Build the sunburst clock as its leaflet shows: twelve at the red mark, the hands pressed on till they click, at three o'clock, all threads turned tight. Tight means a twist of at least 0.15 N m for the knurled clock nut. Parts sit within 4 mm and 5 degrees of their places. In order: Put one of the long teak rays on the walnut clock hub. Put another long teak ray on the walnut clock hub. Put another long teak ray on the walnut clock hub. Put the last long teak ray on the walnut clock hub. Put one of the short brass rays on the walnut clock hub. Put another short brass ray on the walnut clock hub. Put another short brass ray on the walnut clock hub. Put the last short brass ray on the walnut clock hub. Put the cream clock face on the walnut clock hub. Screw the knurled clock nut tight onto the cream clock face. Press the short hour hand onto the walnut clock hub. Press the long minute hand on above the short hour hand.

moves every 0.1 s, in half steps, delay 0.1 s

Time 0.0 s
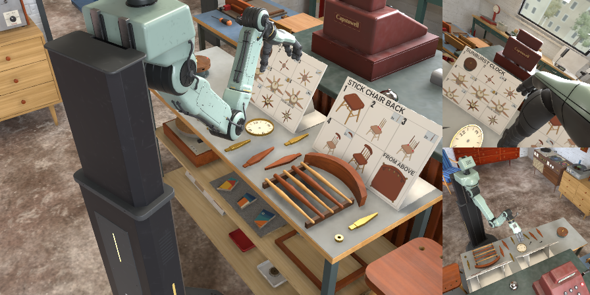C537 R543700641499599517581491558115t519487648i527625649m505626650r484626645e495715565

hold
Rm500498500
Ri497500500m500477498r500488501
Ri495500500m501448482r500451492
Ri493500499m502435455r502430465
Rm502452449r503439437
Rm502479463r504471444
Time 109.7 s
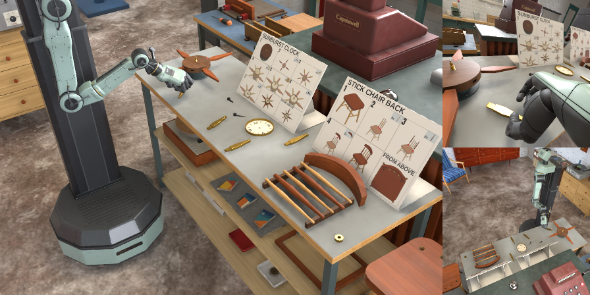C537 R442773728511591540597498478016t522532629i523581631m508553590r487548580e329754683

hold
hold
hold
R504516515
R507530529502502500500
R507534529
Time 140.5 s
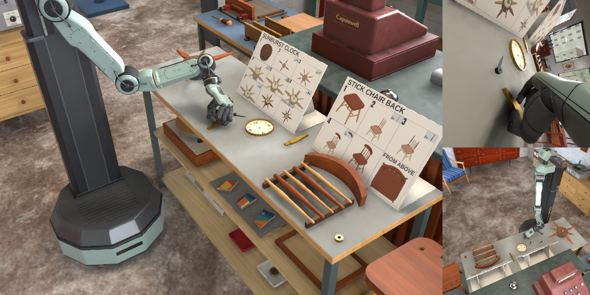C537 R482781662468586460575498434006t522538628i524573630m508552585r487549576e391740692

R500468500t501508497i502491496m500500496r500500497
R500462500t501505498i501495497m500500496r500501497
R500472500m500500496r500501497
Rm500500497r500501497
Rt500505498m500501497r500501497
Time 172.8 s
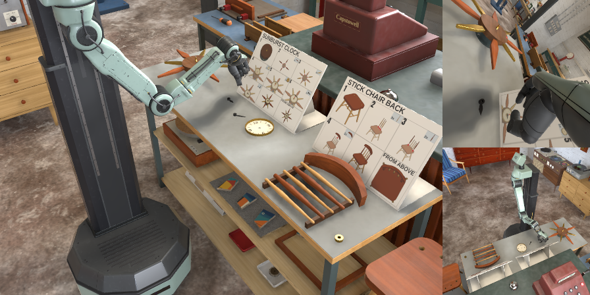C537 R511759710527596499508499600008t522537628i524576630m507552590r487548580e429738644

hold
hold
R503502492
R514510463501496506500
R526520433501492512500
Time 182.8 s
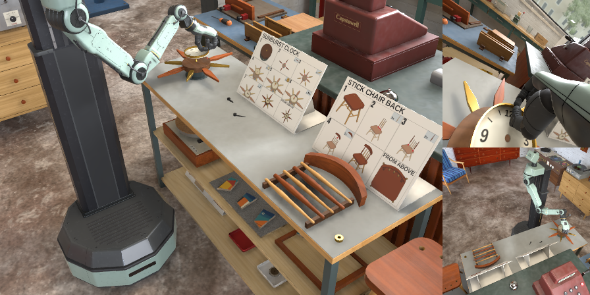C537 R474751779506600503596494529000t522547628i525562631m508554576r486551568e396734702

R498518504
R500508500
hold
hold
hold
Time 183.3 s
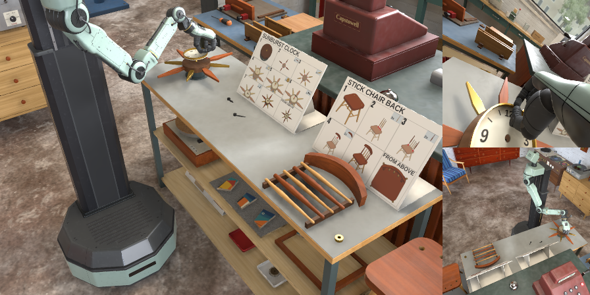C537 R473755781507600503597493525000t522547628i525562631m508554576r486551568e394734703

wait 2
R500506498
R498512498
R498516498
R500516498
R500514498
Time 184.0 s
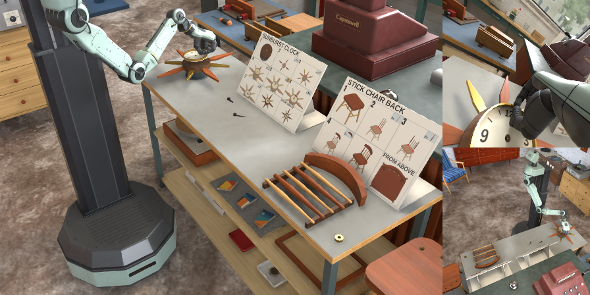C537 R473757780507600503597493525000t522547628i525562631m508554576r486551568e394735702

R500512500
R498510500
R498508500
R500504500
R500504500
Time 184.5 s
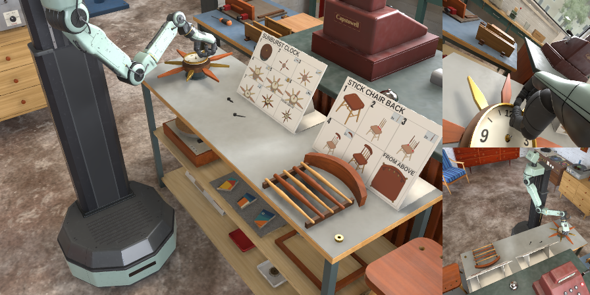C537 R473761780507600503597493525000t522547628i525562631m508554576r486551568e393736701

R500506500
R500508500
R500508500
R500508500
R500506500
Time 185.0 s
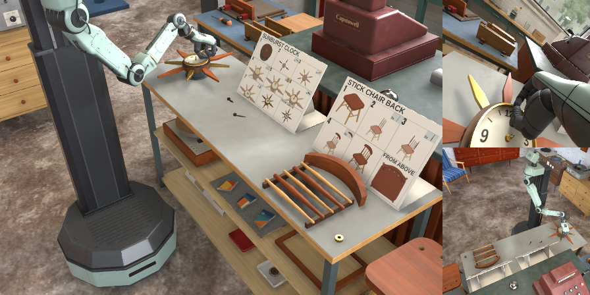C537 R473763780507600503597493525000t522547628i525562631m508554576r486551568e393736701

R500504500
R500504498
hold
hold
hold
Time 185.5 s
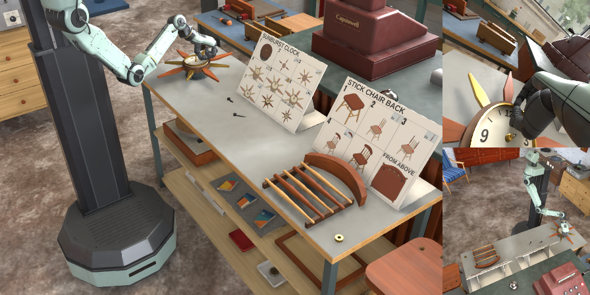C537 R473764780507600503597493525000t522547628i525562631m508554576r486551568e393736700

R502500502t502510495i502490495
R506500503t500501500i500499500
Rt500499500i500501500
hold
Rt500499500i500502500
hold
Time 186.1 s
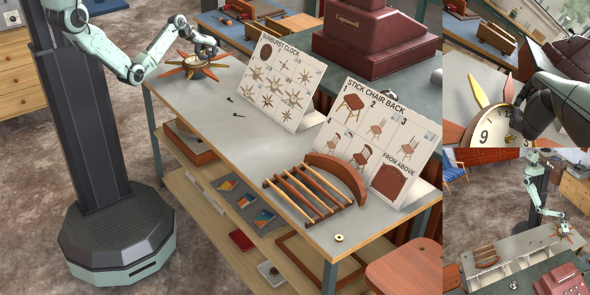C537 R474764780507600503597493525000t522544629i525564631m508555576r486551568e393736701

Rt500496500i499505500m500500501r500500501
Rt501493500i499508500m500499506r500498505
Rt500492500m500500507r501499506
Rt500493500i499504500m500500507r501499506
R498496500m500500506r500499506
R498474500m500498505r500499506
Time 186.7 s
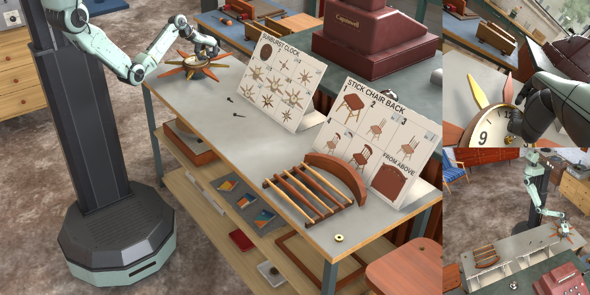C537 R474764780506600503597493525008t522536628i524572631m508554584r487550574e393736701

R500452496t500497500i499504499m500499505r500499504
R507456475500504500500t500495500i499508499m500500502
R514474447500506502500t500492501i499510499m500500502r500500501
R519494424500508502500i499509500r500500501
R525504408500508500500t500497500
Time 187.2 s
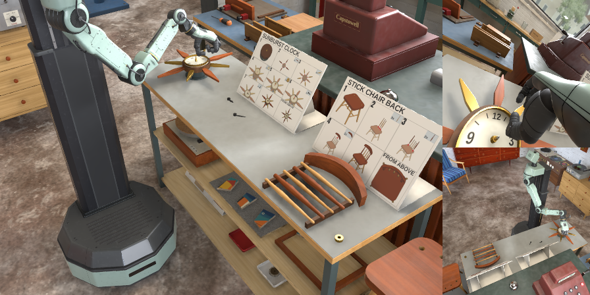C537 R475756775506600503597493523017t522530628i523579630m508553589r487549579e395736700

R525510404500508502500
R522508412498508502500t500501500
R515504441498506500500
R507502471
R503502490
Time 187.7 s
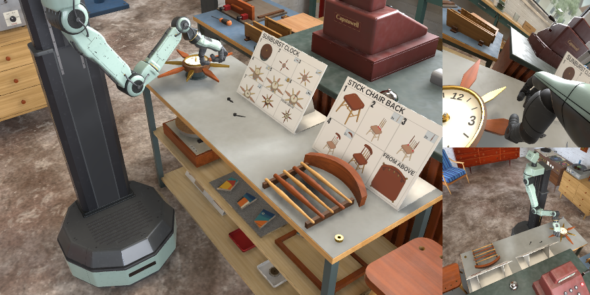C537 R481757751506600503599494516022t522528629i523584630m508552590r487549580e394742687

hold
hold
hold
hold
B504500499
B512500499
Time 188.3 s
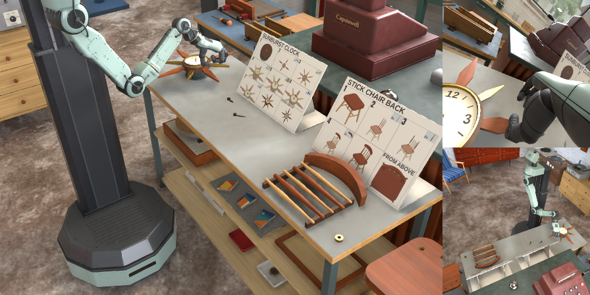C537 R482757751506600502599494516021t522528629i523584630m508552590r487549580e394742687

B520500499
B528500499
B536500498
B543500498
B548500497
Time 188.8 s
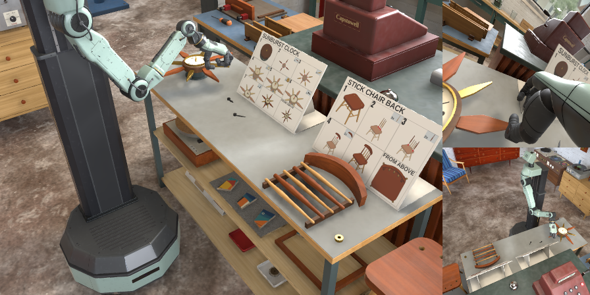C537 R488757740506600502599494515021t522528629i523584630m508552590r487549580e401742677

B553500497
B557500497
B559500497
B561500497
B562500497
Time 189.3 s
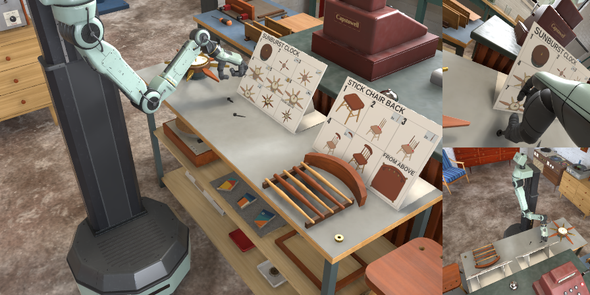C537 R507757710506600502599494514021t522528629i523584630m508552590r487549580e420742645

B561500496
B559500496
B555500497
B551500497
B546500498
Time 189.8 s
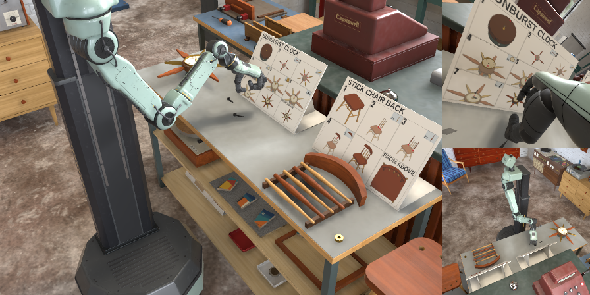C537 R522757683506600502599494513021t522528629i523584630m508552590r487549580e433742622

B540500498
B533500498
B525500499
B517500499
B508500500
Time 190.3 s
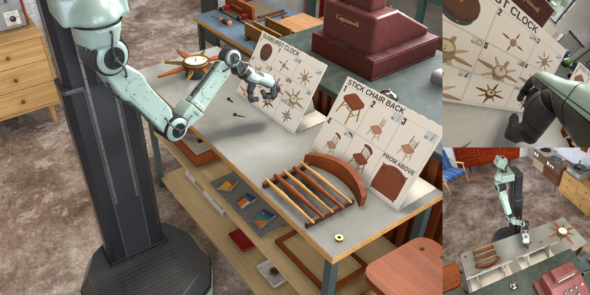C537 R533757664506600503599494512021t522528629i523584630m508552590r487549580e443742604

hold
hold
hold
hold
R503500492
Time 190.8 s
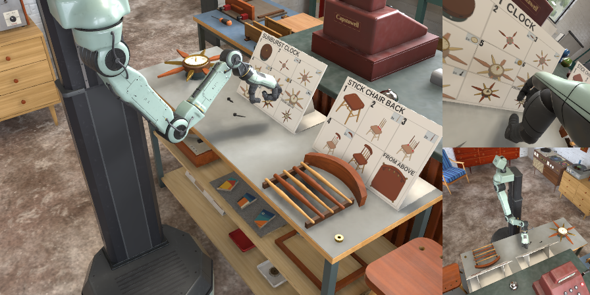C537 R534757663506600502599494512022t522528629i523584630m508552590r487549580e444742603

R509500457500504500500
R518500417500508500500
R524500400500510502500
R524500398500510502500
R524500398500510500500
